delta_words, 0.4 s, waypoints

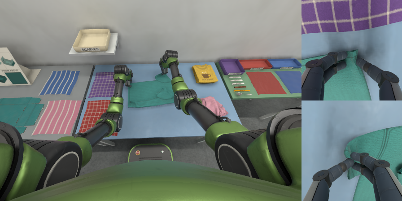R 112 721 675, 1 100 -2, 40 -2 -92, 0, tips 0 -4 143, 12 6 145, -12 6 145. L -182 754 576, -1 100 -3, 22 3 97, 18, tips 0 17 144, 12 -17 145, -12 -18 145. Base. Camera 1531, 0 88 47, 100 0 0

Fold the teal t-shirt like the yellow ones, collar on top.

R right 0t500509496i500492496m500492496 L left 1 down 2 near 4 tipaway 0 close 18t500487495i500510497m500511497
